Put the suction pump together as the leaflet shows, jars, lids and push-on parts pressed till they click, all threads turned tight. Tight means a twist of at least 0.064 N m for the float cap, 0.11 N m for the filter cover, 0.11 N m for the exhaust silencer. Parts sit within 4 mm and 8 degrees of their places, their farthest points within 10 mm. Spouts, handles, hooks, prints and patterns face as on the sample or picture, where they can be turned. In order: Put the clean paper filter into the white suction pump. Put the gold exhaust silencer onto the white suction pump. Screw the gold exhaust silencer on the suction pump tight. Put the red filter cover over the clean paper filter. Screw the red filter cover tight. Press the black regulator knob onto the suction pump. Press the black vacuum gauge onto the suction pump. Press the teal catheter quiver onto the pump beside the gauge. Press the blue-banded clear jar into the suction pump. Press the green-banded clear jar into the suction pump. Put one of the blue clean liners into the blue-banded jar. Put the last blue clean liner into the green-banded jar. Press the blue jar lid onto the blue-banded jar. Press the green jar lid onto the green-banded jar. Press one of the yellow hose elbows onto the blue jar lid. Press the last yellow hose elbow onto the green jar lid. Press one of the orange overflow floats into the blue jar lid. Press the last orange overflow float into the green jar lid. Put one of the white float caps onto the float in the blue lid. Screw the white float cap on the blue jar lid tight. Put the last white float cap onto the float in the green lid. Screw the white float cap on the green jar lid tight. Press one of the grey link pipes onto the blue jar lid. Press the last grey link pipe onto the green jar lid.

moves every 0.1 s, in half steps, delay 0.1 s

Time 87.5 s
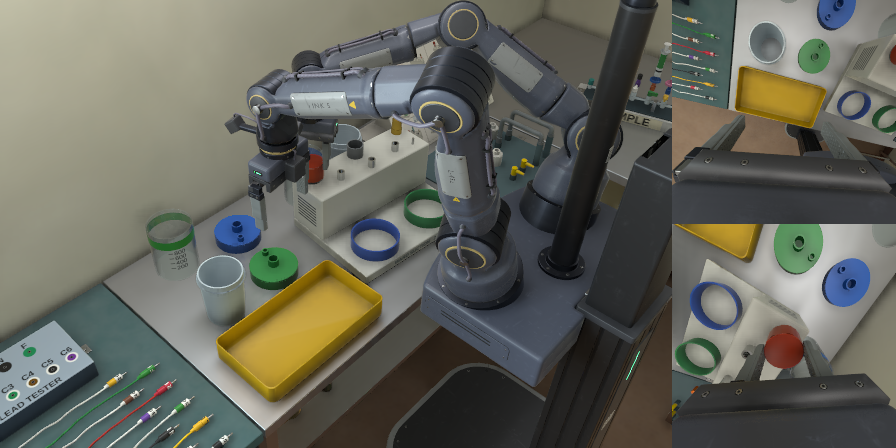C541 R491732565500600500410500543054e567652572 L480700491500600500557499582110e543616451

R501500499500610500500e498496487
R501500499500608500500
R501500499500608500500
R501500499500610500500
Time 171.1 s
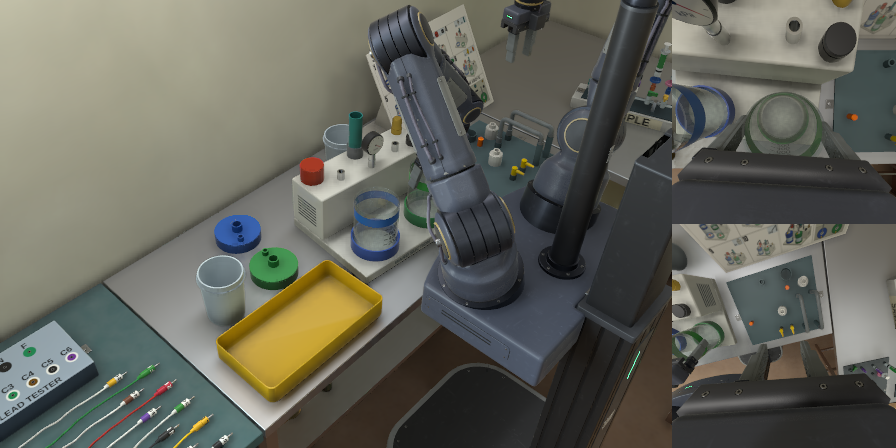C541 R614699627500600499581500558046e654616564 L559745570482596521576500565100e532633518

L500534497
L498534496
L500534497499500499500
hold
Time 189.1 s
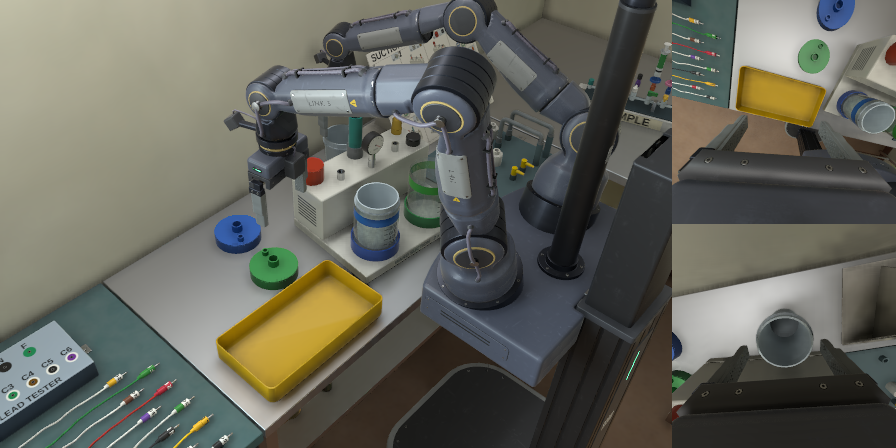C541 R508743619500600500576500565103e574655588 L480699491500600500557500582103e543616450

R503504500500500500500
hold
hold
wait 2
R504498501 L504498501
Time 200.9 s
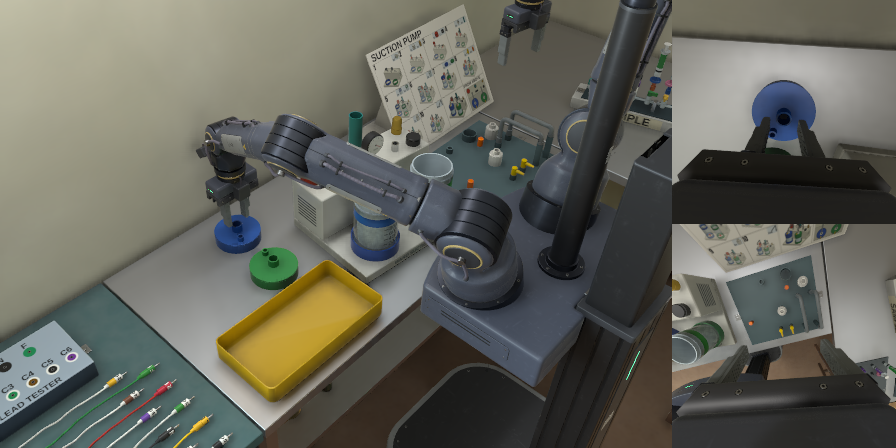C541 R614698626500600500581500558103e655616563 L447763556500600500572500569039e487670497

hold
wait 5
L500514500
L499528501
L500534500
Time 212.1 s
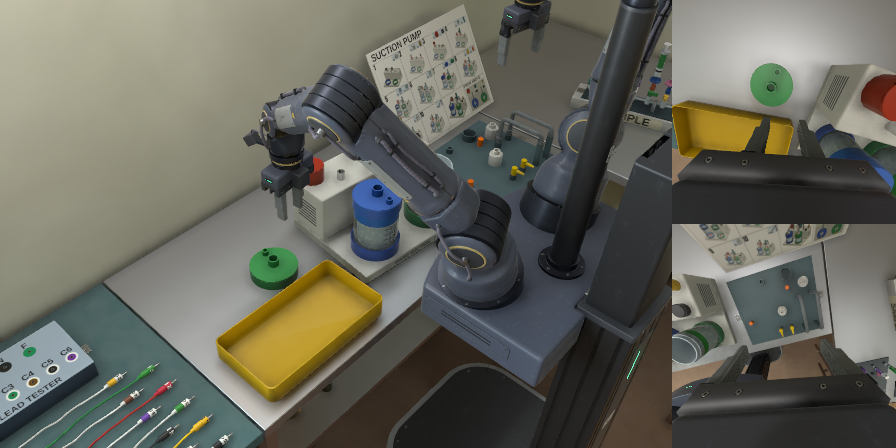C541 R614698626500600500581500558103e654616564 L476739528501600500563500578039e504635470

L455592487501512501500
L478588494e457554515
L493578496
L499558499
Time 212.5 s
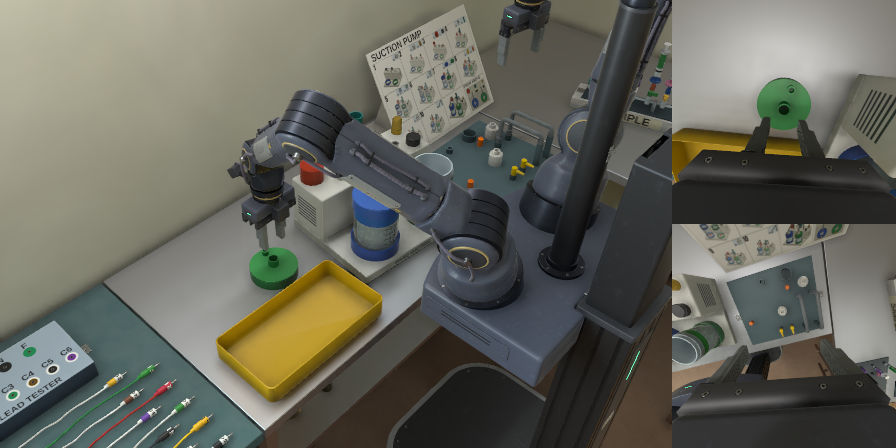C541 R613698626500600500581500558103e654616564 L470758527501600500567499574039e494647474

L501538499
L503518500
hold
hold
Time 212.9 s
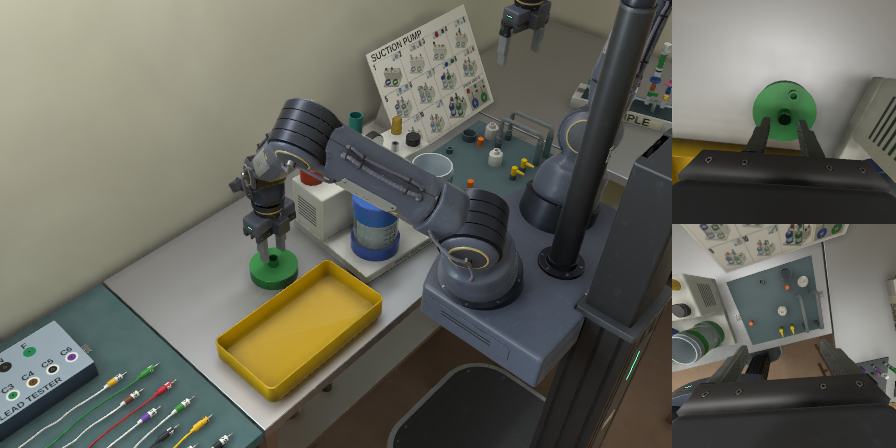C541 R614698626500600500581500558103e654616563 L470764527500600500567500574039e492650476

hold
hold
hold
L503498500
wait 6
L500514500
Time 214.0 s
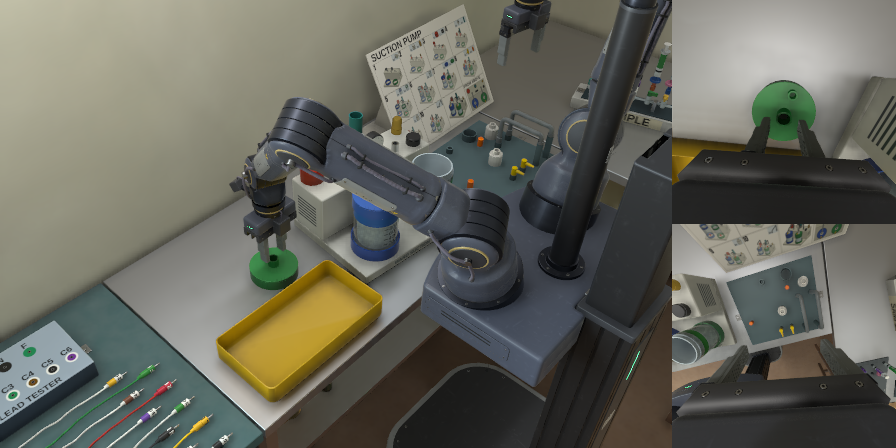C541 R614698626500600500581500558103e654616564 L470764527500600500567500574039e492649476

L499528501
L499532501
L500528500
L501516499
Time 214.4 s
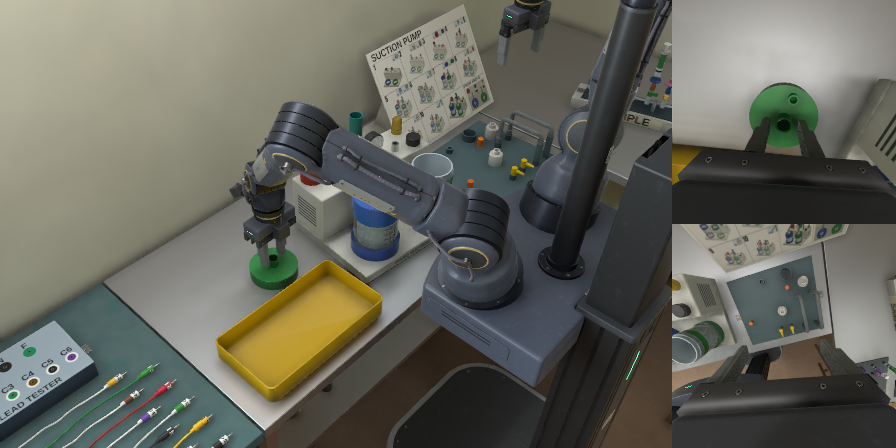C541 R613698626500600500581500558103e654616564 L470769527500600500567499574039e490654478

L501504499
hold
L501498499500500500461
hold
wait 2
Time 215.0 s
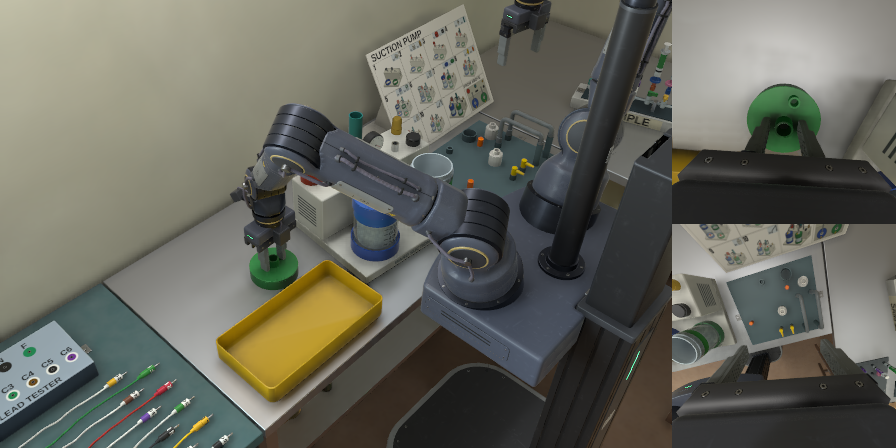C541 R614698626500600500581500558103e654616564 L470771527500600500567500574038e490654478

hold
hold
hold
hold
L501482499
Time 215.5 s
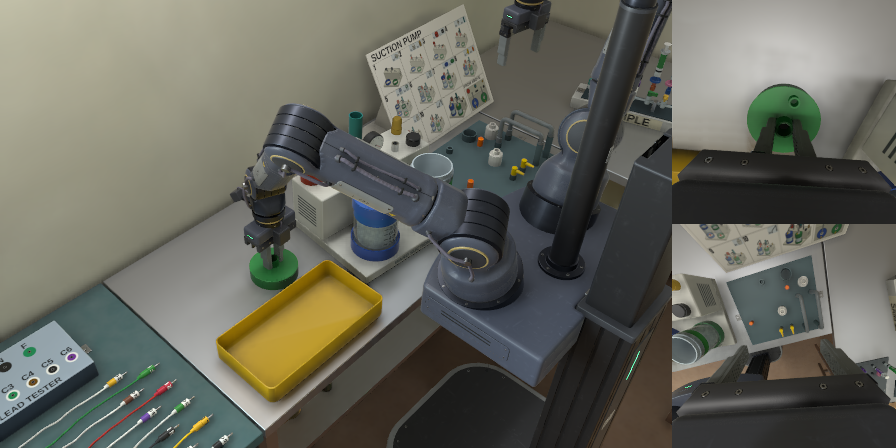C541 R614698626500600500581500558103e654616564 L470771527500600500567500574024e490654478

L501464499
L503458500500502500500
L503458500500506500500
L503456500500518500500
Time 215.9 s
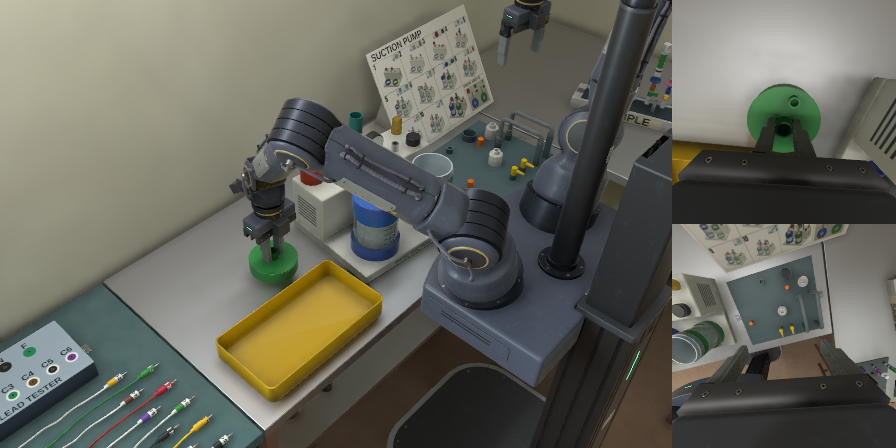C541 R614698626500600500581500558103e654616564 L470763527500600501568500573024e493649476

L504452498500528500500
L508446500500534500500e513480477
L511442499500536500500e516478476
L514442499500538500500e519476479
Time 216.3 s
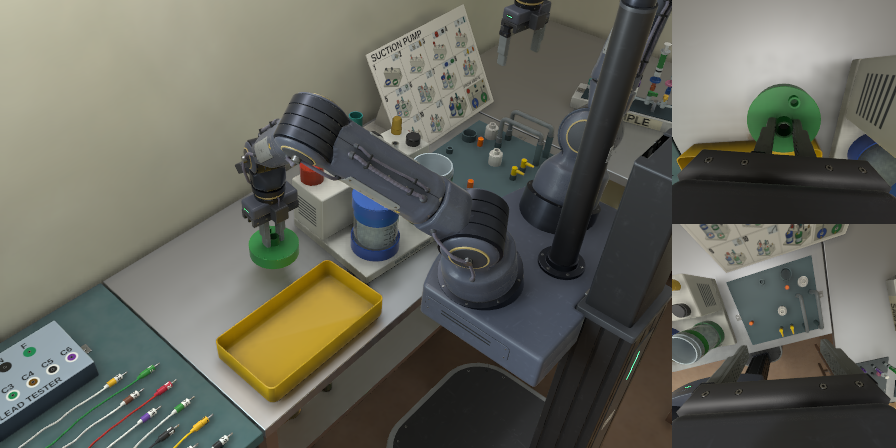C541 R613698626500600500581500558103e654616564 L471751527500600500584500554024e496644471

L518442500500540500500e520476480
L524442503500540500500e522476482
L528442501500538500500
L534444504500538500500
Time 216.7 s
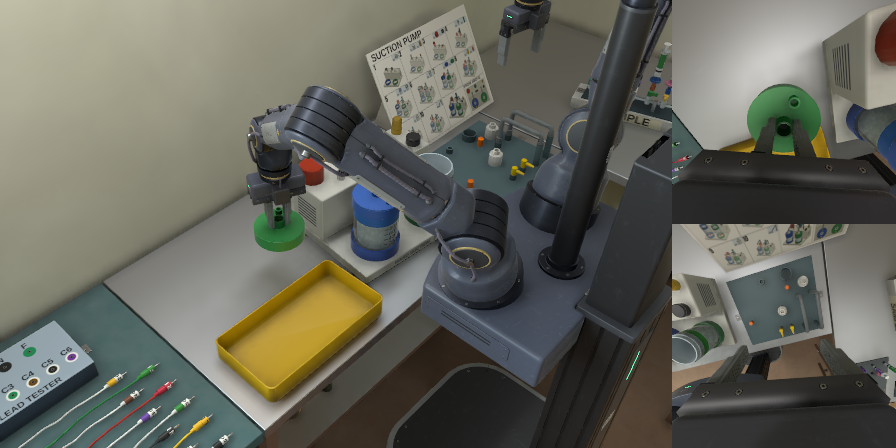C541 R613698626500600500581500558103e654616564 L476739528500600500596500527024e501638467

L539448505500538500500
L542450507500538500500
L546450509500538500500
L549452511500538500500
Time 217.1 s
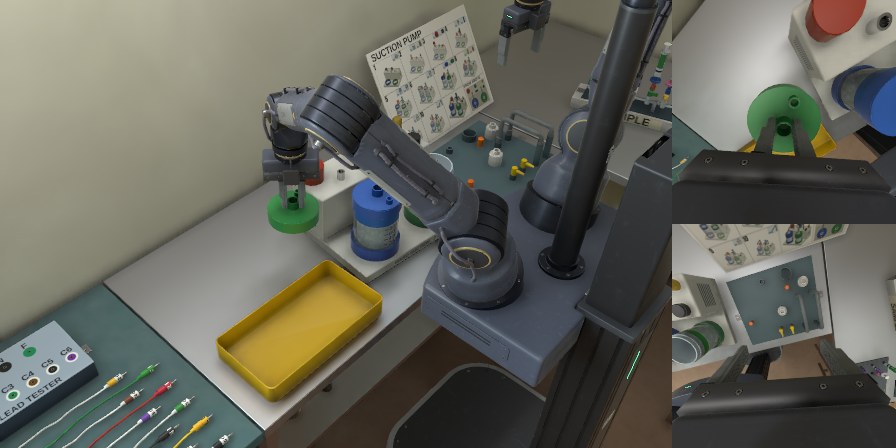C541 R614698626500600500581500558103e654616564 L485728530500600500600500498024e507632464

L553454512500540500500
L558456516499540499500
L562458518499540499500
L562462518500538500500
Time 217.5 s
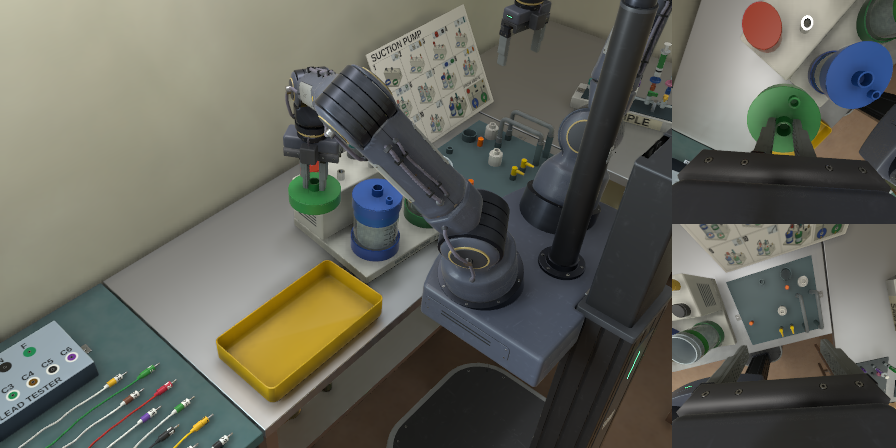C541 R614698626500600500581500558103e654616564 L497718533500600500595500468024e512628463

L565464520501538499500
L567466524500538500500e503496505
L567470524500540500500
L565474526500538500500
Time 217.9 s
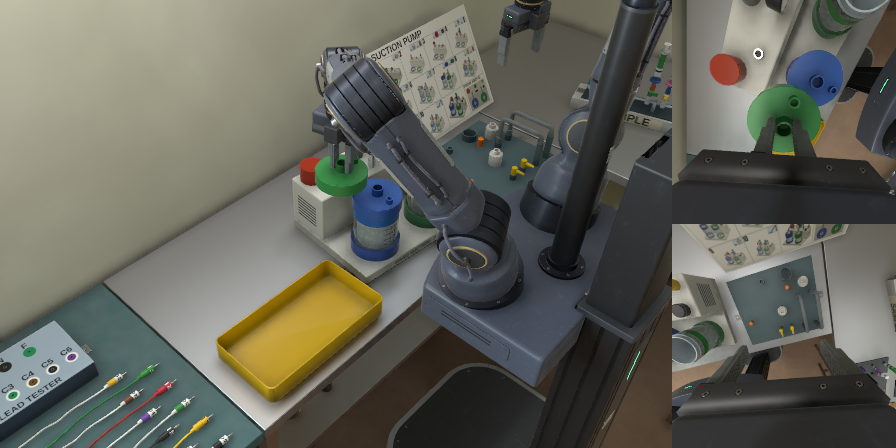C541 R614698626500600500581500558103e654616564 L511711538500600500582500442024e514627464

L568476529501540499500
L567478530501540499500
L566480532500538500500
L564484533500538500500
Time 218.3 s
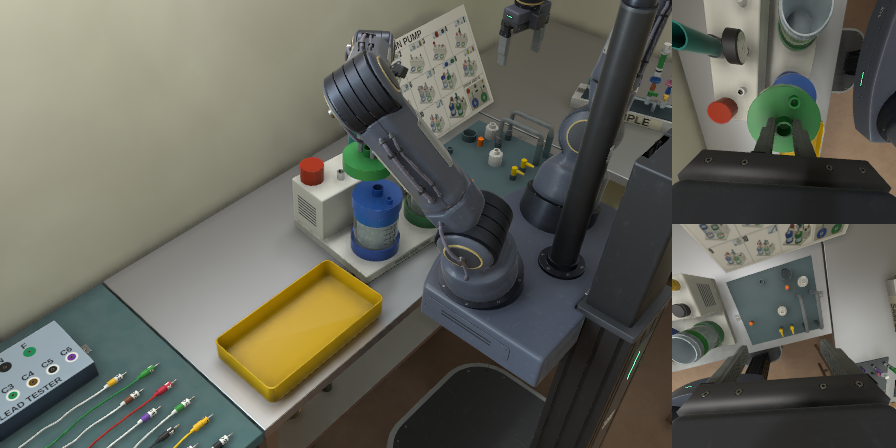C541 R614698626500600500581500558103e654616564 L525707545500600500561500421024e513627471

L564488533500540500500
L560492532500538500500
L557494532501538499500
L553496531501538499500
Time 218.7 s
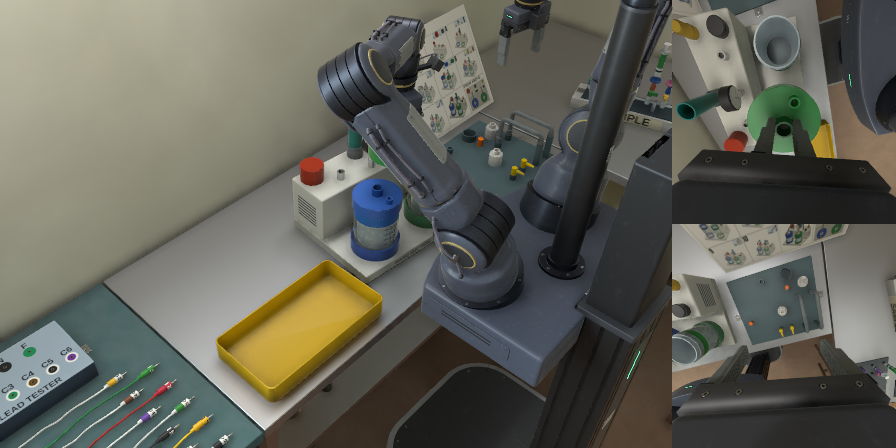C541 R614698626500600500581500558103e654616564 L538705553500600500536500407024e511629481

L550498531500540500500e488522556
L546504530500540500500
L543506527501538499500
L540508527501538499500
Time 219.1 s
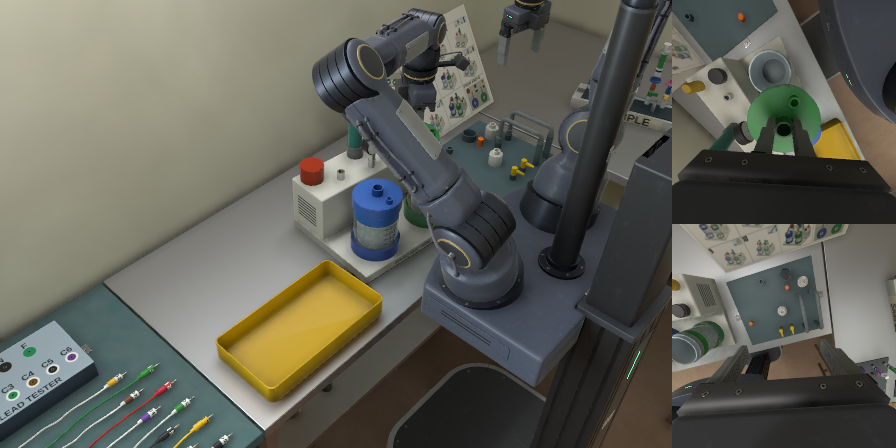C541 R614698627500600500581500558103e654616564 L548706560500600500506500400024e509634493

L534512525500538500500
L531514522500540500500
L528516520501540501500
L522518517503538500500
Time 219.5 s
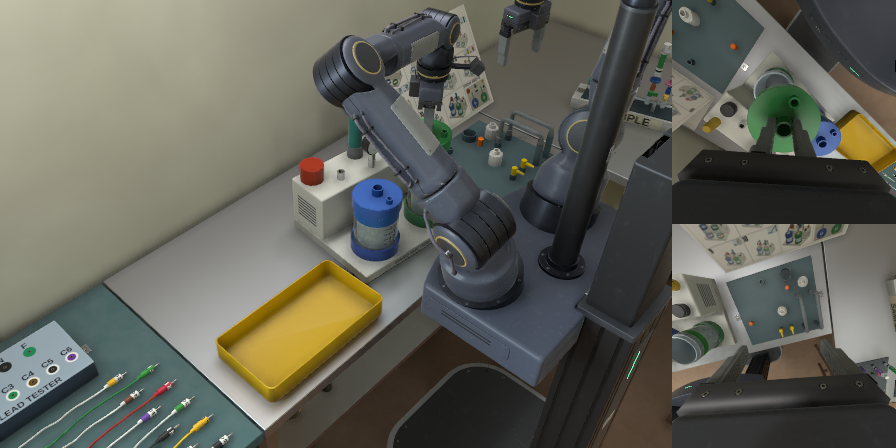C541 R614698627500600500581500558103e654616564 L555709565500600499477499403024e510638503

L519520514501538499500
L515522510500536500500
L510520506500534500500
L507516504500528500500e491522519
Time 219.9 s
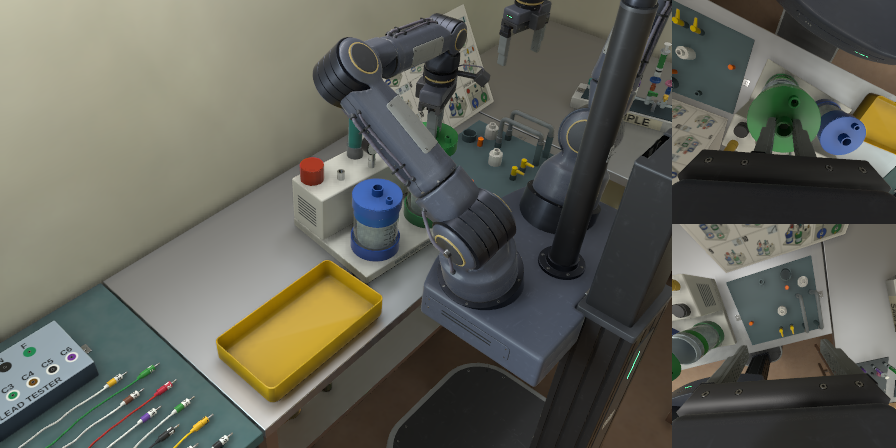C541 R614698627500600500581500558103e654616564 L559714568500600500451500413024e509643509

L504514501500518500500
L503526500500510500500
L503540500
L503542500
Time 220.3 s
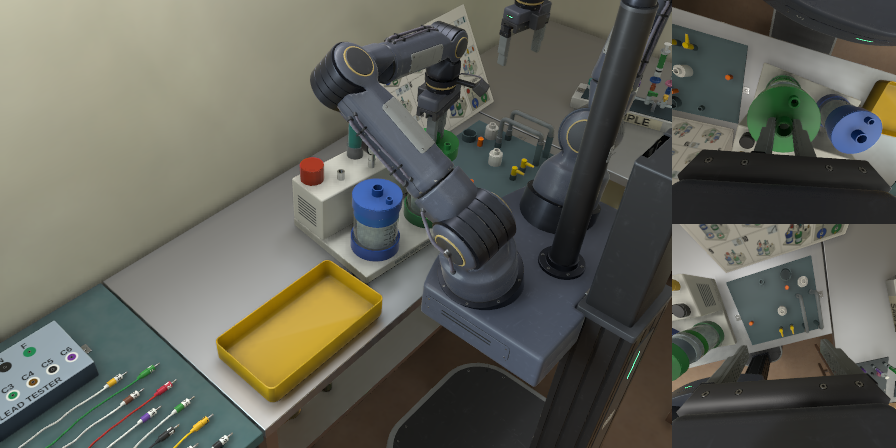C541 R614698626500600500581500558103e654616564 L559720569500600499443499418024e508647512

L501532499
L500518497
L500504497
hold
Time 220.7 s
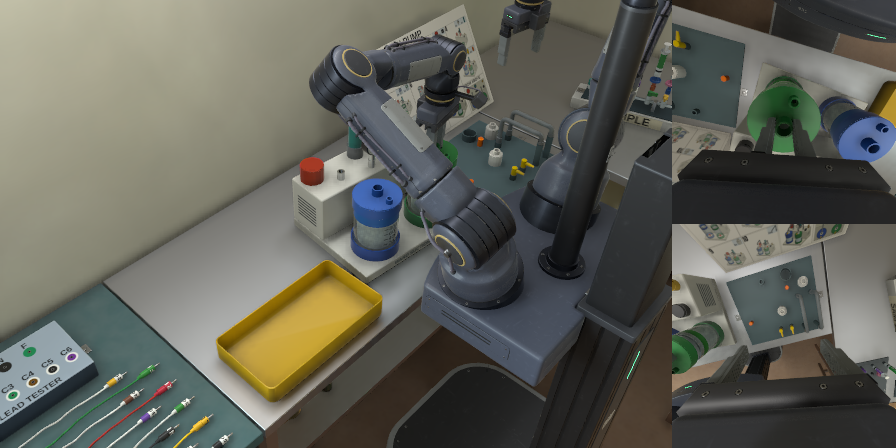C541 R614698626500600500581500558103e654616564 L560725569500600499443500418024e507648514

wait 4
L498498496
hold
hold
hold
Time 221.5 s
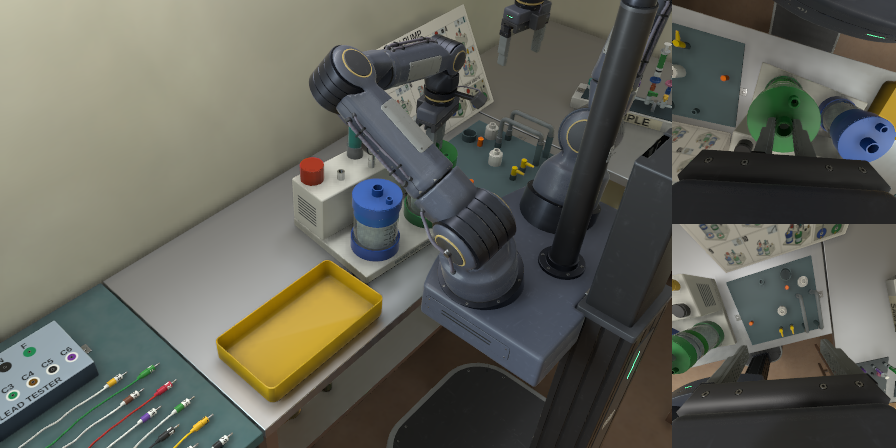C541 R614698627500600500581500558103e654616564 L559725569500600499443500418024e507648513

hold
hold
L500500497
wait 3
L503502497
L503506497
L503516497500502500500
L500524497
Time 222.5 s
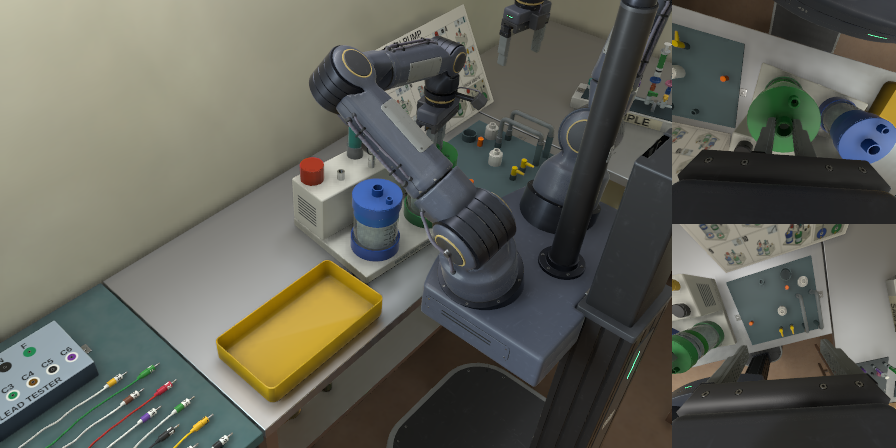C541 R614698626500600500581500558103e654616564 L560726569500600499443500418024e507649514

L500526497
L500524497
L501514496
hold
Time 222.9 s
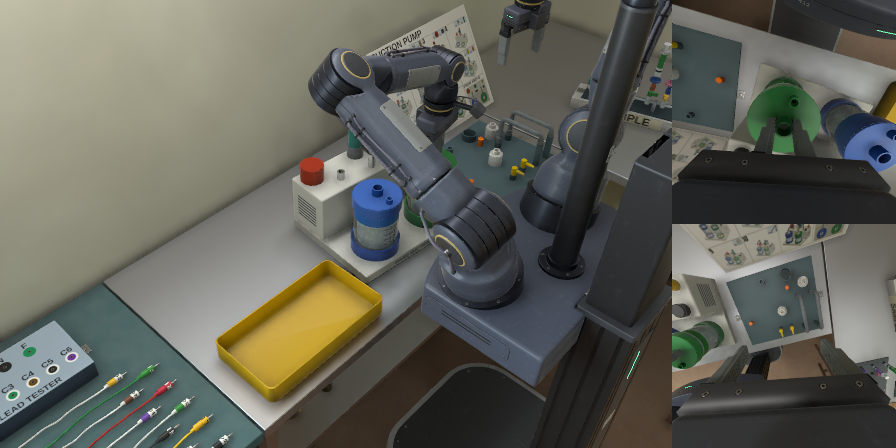C541 R614698627500600500581500558103e654616564 L560732569500600499442499418024e507651516

hold
L501508499
L501520499
L500526497e494518510
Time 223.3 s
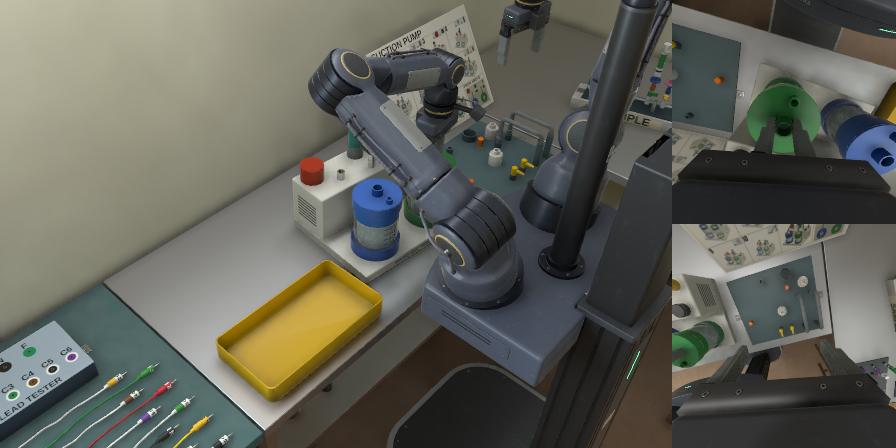C541 R614698626500600500581500558103e654616564 L560732569500600500442499418024e507651516

L500534497
L500534497
hold
hold
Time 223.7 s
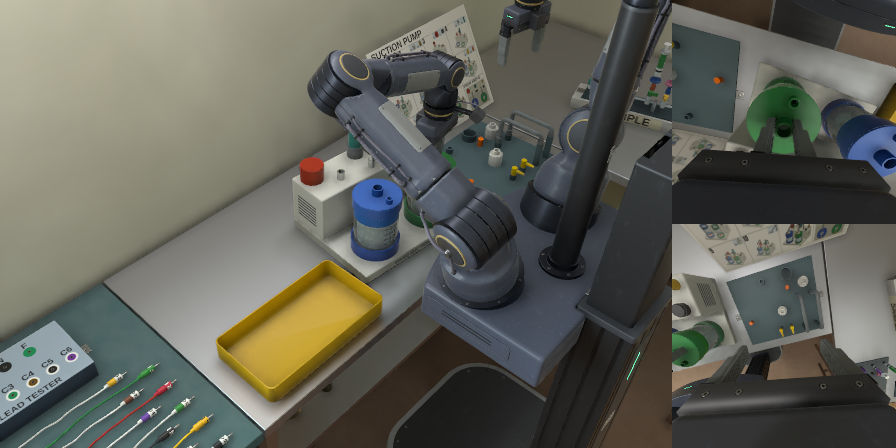C541 R614698626500600500581500558103e654616564 L560733569500600500442500419024e506652517

hold
L500520497
L500510497
L500502497
L500496497
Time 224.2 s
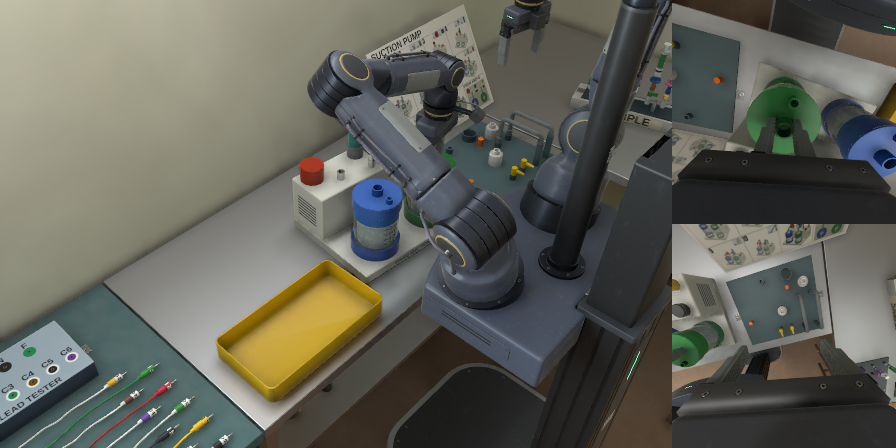C541 R614699626500600500581500558103e654616564 L560733569500600500442500419024e506652516

hold
hold
L500496497500498500515
hold
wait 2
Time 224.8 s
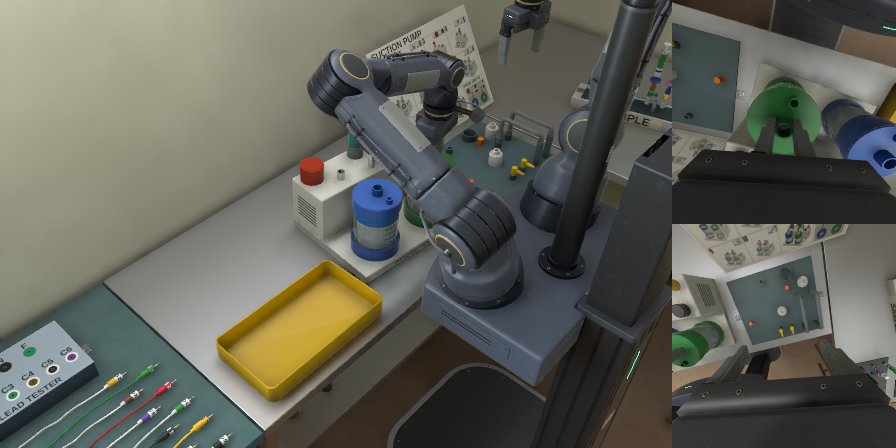C541 R614698627500600500581500558103e654616564 L560733569500600500442500418024e506651516

hold
hold
hold
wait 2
R502506494500496500460 L503482497
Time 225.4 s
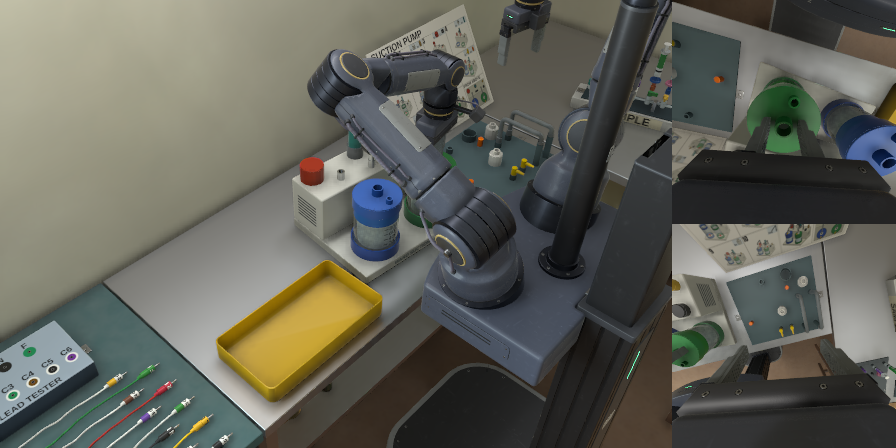C541 R614698627500600500581500558103e654616564 L559733569500600500443500418039e506651516

R504520490500492500460 L503464497
R507544480501488501460 L500466497500498500500
R511566470501488501460 L498476496500494500500
R514582467500490500460 L498484496500484500500
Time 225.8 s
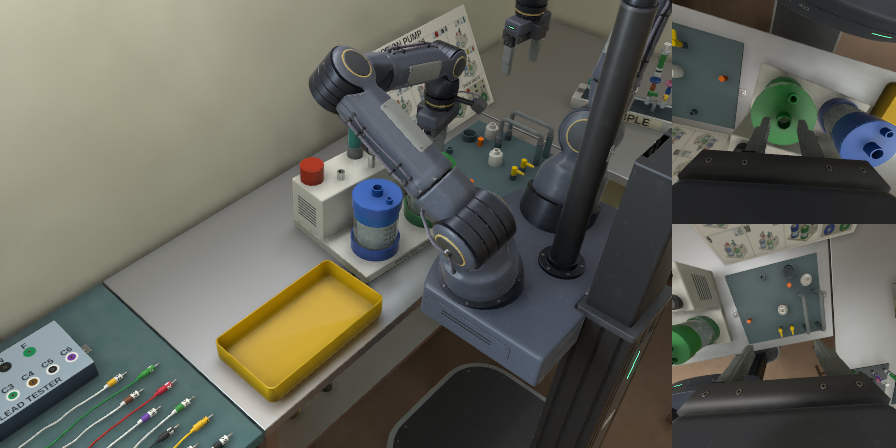C541 R615708623499600500577500564072e655616563 L560727569500600500444500417039e507648514

R513596464501490499460 L498486496500474500500
R513598464501490499465 L495488493500468500500e502492491
R513598464500490500500 L494486492500464500500
R514598467500492500500 L491484489500462500500
